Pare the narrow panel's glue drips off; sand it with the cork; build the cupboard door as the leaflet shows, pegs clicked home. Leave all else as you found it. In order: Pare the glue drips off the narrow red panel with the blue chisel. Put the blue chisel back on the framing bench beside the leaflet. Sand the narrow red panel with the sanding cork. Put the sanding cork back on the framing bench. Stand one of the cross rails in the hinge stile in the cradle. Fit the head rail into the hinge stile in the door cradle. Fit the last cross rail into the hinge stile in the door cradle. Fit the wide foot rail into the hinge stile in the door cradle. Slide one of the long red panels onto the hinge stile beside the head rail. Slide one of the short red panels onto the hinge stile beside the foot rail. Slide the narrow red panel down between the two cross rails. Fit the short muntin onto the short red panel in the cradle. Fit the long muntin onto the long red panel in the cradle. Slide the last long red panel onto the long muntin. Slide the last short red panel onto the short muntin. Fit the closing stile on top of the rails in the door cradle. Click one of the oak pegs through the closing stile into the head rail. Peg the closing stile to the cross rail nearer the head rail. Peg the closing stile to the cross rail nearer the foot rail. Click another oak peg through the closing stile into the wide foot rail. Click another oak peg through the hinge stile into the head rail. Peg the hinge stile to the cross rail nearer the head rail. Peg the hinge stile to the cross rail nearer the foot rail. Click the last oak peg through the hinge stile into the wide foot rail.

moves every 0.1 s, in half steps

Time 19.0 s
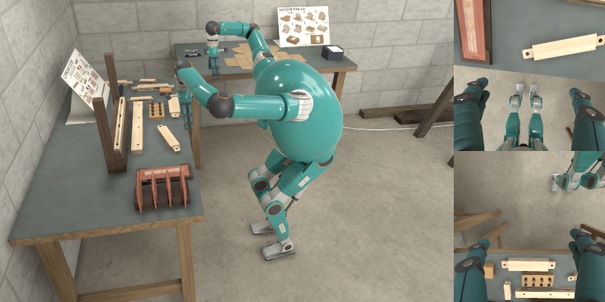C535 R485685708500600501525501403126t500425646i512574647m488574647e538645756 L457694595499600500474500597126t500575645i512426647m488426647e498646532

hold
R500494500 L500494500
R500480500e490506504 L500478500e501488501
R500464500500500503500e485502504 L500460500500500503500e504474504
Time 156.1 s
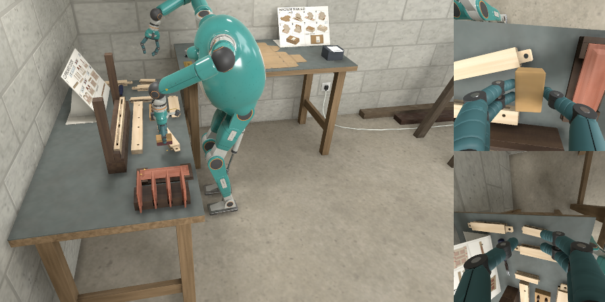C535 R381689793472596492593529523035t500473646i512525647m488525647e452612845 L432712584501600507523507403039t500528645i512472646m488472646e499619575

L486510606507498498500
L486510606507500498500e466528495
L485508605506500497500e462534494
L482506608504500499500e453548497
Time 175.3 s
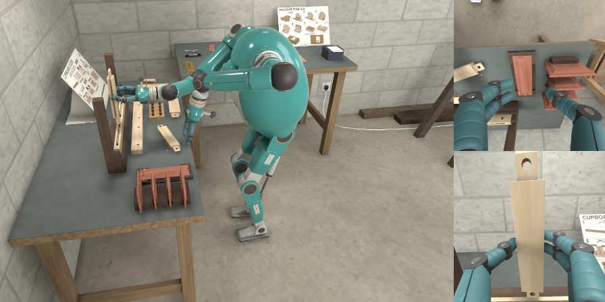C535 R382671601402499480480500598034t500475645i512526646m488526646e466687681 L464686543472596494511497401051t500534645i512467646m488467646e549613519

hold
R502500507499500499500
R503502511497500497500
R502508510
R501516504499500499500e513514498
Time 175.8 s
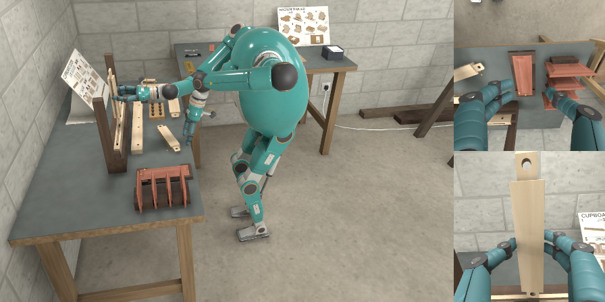C535 R382672602402500480480501598034t500475645i512526646m488526646e466688683 L464686543472596494511497401051t500534645i512467646m488467646e549613519

R501522499e518516493
R501522499e517514491
R500526500
R500534500
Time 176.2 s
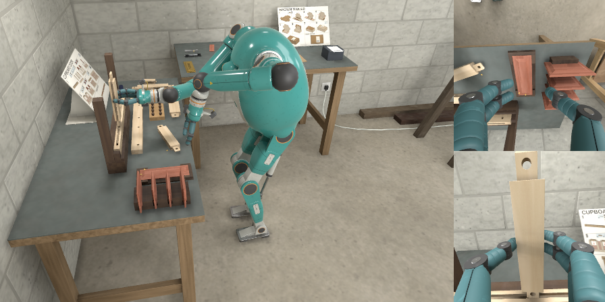C535 R382675602402499480480502598034t500475645i512526646m488526646e469691681 L464686543472596494511497401051t500534645i512467646m488467646e549613519

R499546501
R496554501t500528488i500478493m500478493
R499518499
R503502500
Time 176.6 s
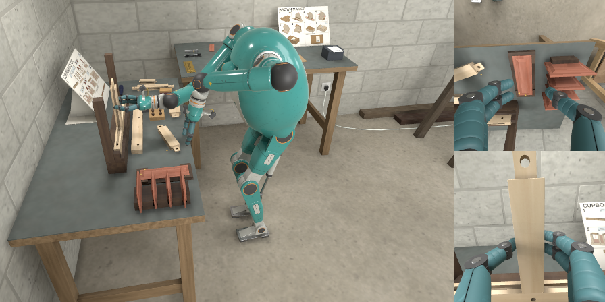C535 R382683602402500480480502598033t500476645i512525646m488525646e471692682 L464686543472596494511497401051t500534645i512467646m488467646e549613519

hold
hold
Rt500521492i500484495m500484495 L492508517499506499500t500505500i500495500m500495500
Rt500507498i500494499m500494499 L482514536497516494500t500507500i500493500m500493500
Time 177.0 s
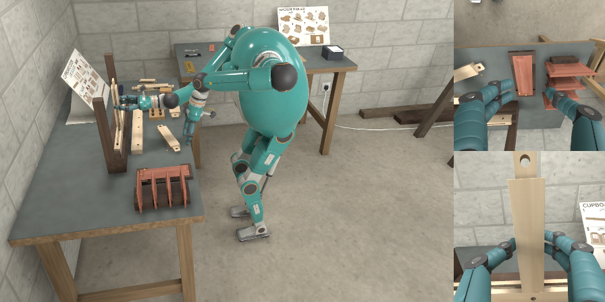C535 R382683602402500480480502598033t500476645i512525646m488526646e471692682 L464687544472596494509497400053t500535645i512466646m488466646e547614519

Rt500499500i500501500m500501500 L471524558494524492500
R503500500t500498500i500502500m500502500 L463530576494532492500
R518502504t500497500i500503500m500503500 L458536587493536490500
R537502511t500497500i500503500m500503500 L458536590493538490500
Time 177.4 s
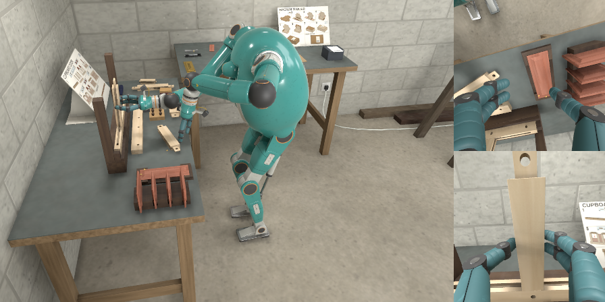C535 R384683603402500480480502598039t500472645i512528646m488529647e472694682 L456693560478597496486492401064t500541645i512460646m488460646e529630517

R546508533t500492500i500507500m500507500 L456536594494540489500
R543512559t500492500i500505500e521544559 L456536594494540489500e392556540
R521522579t500495500m500503500e514540578 L456538594496540490500
R499526593501500499500e524540579 L455538593497540489500
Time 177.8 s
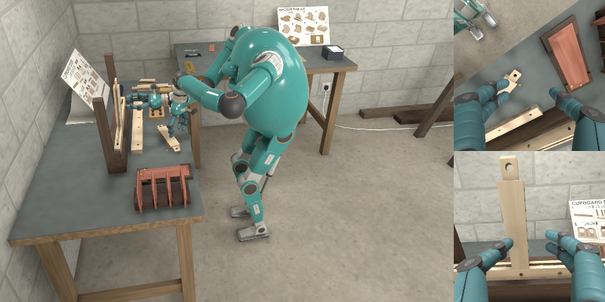C535 R392686614402500480480502598052t500465645i512534646m488534647e476702694 L447701581485599497456491411064t500541645i512460646m488460646e505643526

R489528601e534542577 L455538593498540490500
R489526601e528532580 L458536593498538490500
R492524601499500499500e534528577 L458538593498538490500
R495522601500500497500e542524571 L455538593500540492500
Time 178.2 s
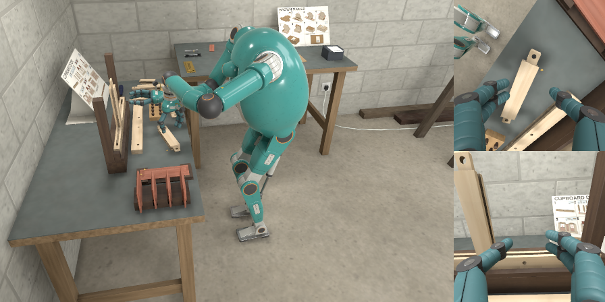C535 R390692637402501480480502598052t500465645i512534646m488534647e484710712 L437710602494600498430494429064t500541645i512460646m488460646e486652542

R497524600501500493500e532514576 L459536588501538493500
R497522603501500490500e521502587 L463532581501534493500
R499518605503500483500e510490593 L471526561501526493500
R502516605505500474500e502480593 L479516541501518496500
